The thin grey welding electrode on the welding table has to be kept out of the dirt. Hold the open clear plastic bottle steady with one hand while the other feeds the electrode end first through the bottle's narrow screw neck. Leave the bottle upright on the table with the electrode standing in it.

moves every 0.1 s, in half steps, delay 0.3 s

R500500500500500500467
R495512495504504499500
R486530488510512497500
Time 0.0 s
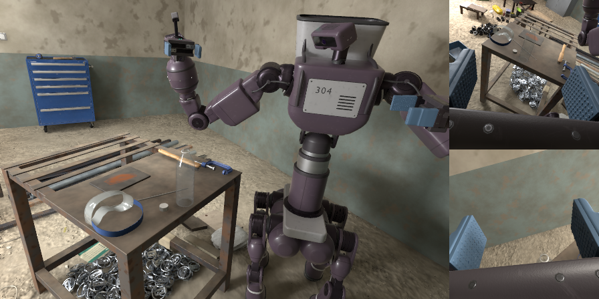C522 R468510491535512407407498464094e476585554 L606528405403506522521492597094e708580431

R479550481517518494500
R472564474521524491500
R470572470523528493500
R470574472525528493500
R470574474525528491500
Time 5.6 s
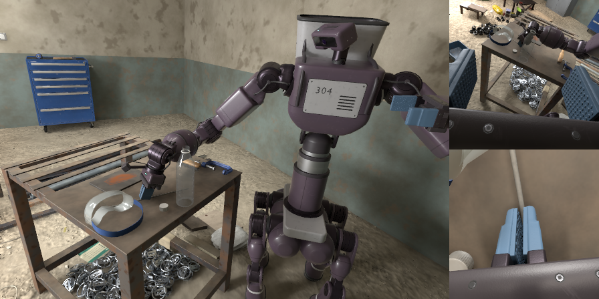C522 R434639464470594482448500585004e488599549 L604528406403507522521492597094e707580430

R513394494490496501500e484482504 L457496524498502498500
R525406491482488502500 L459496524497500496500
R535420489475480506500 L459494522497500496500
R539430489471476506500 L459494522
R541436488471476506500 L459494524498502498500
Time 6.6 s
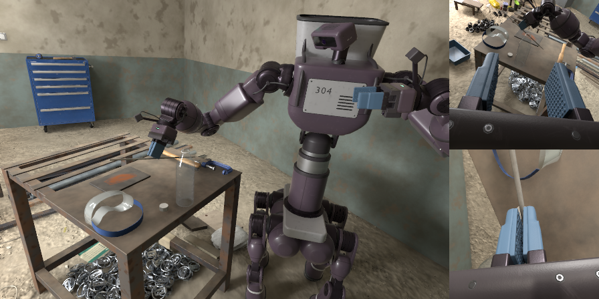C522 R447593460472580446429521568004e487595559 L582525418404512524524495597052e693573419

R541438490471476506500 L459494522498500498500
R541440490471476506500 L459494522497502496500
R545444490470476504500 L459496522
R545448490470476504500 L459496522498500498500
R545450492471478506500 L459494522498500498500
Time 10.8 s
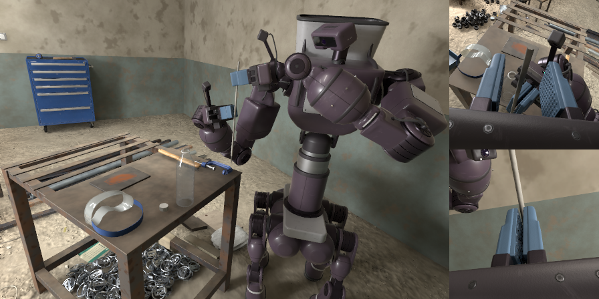C522 R512549452557465426421501439004e525621540 L508523452408526529530500596036e624552416

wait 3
R500500500500500500540
R500500500500500500540
R500500500500500500540
R500500500500500500540
R500500500500500500540
R500500500500500500529
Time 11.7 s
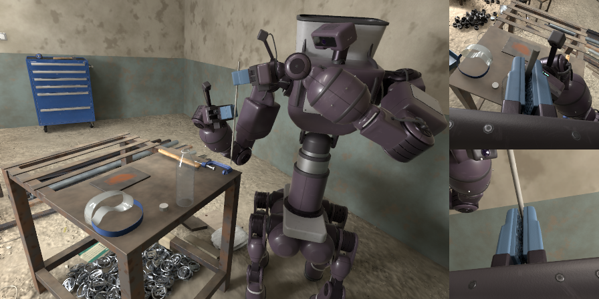C522 R512549453557465426421501439004e525621539 L508523452408526529530500596004e624552416

hold
hold
hold
hold
hold
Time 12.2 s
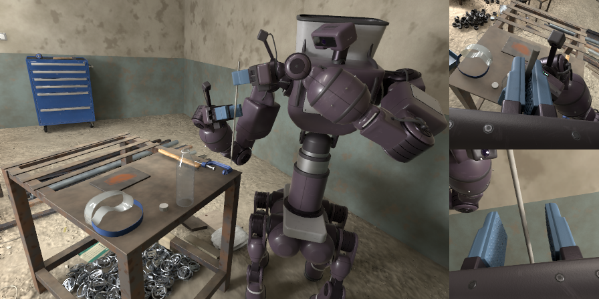C522 R512549453557465426421501439045e525621539 L508523452408526529530500596004e624552416

hold
R489500512
R474500534
R457510554502504500500
R442524566506508501500e503492552
R438544563511512505540e510490557
R440566551517518508540e519488562
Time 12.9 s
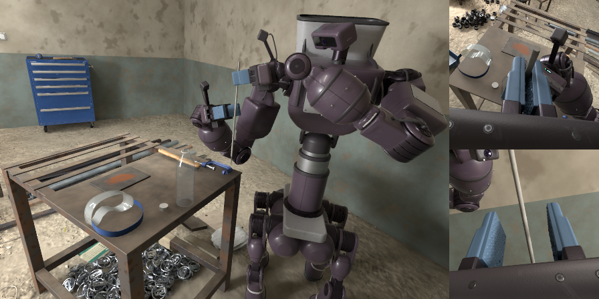C522 R508549457557465425421501439047e525620545 L508523452408526529530500596004e624552416

R447582538521522509540 L498492498500498500500
R454588531523524509540 L494478497500496500500
R457592524523526509540 L487462496498492500500
R457592524525526509540 L483448494498490500500
R457592524525526509540 L481440495500490500500
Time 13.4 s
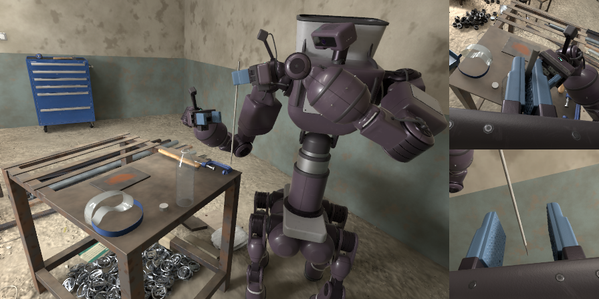C522 R492565471546480413412504453047e530617560 L508522452407526528529500596004e623551416

R455592524526526511500 L481440493500488500500
R457592524526526511500e529496518 L481440493500488500500
R457592526525526509500e528498512 L481440493500488500500
R461582524521522507500e521498509 L485448492500490500500
R468564518517518508500 L489460493500492500500
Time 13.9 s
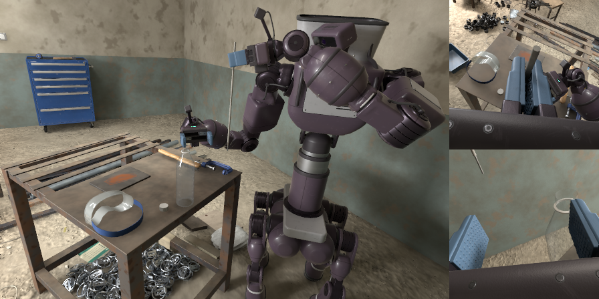C522 R480590478523504403403504477094e539615569 L503508451405526519520500598004e617539417

R481540511513512504500 L494474497
R493516505 L496488501500498500500
L498498500
R500500500
hold
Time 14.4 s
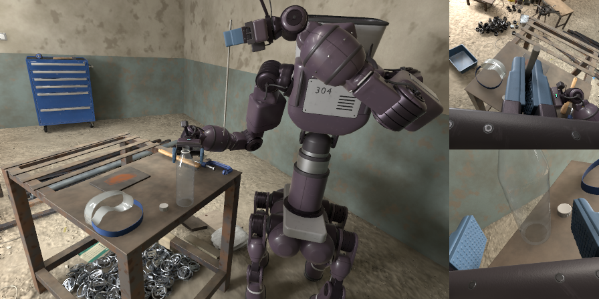C522 R472607482506520402400500494094e542615571 L500497449404526513513500599004e613531418

R500502484
R500508458
R502514439500500502500
R505516431
R505514435e490516455
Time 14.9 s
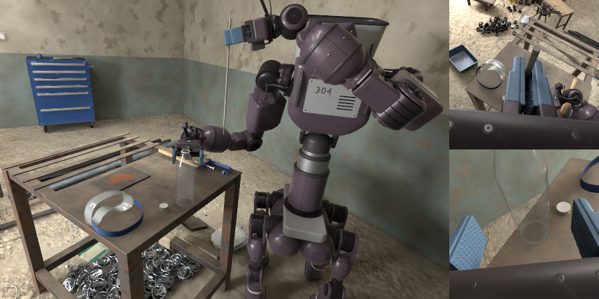C522 R472608478506521402400500494094e541616568 L500496450404526512513500599004e613531418

R502512441e492514457
R502510453
R502506467
R502504482
hold
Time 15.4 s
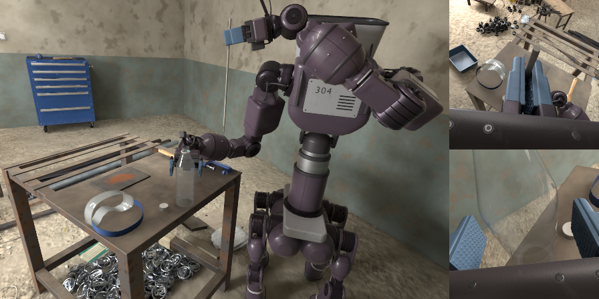C522 R473612462506521402400500494094e538619557 L500497449404526512513500599004e613531419

R500500498
R500500500500500500467
hold
hold
hold
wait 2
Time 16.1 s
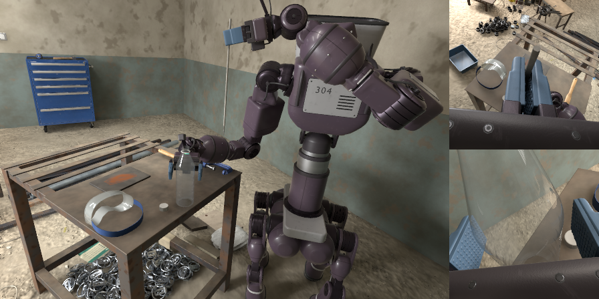C522 R473612459506521402400500494094e538620556 L500497449404526512513500599004e613531419

hold
hold
hold
R500500500500500500497
hold
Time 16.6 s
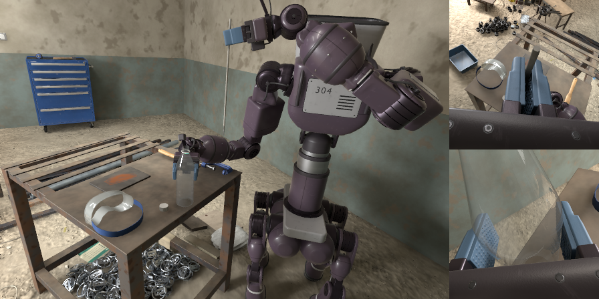C522 R473612459506521402400500494063e538620556 L500497449404526512513500599004e613531419

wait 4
R504480497
R511456494
R530440486
R549436477e511504492
R570454468e529508488
R584480462e529502506
R590496462e534498512
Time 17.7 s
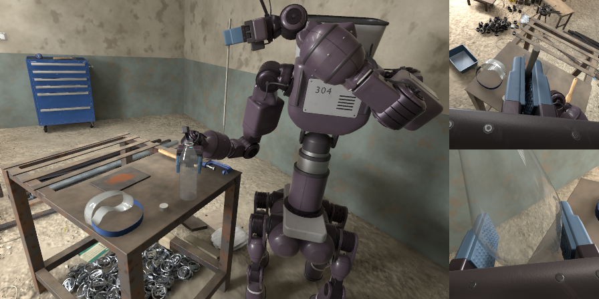C522 R479601456506521402400500494063e538620556 L499497450404526512513500599004e613531419

R586500462e528496514
R572502468e523498507
R552502479e526502496
R527502488
hold
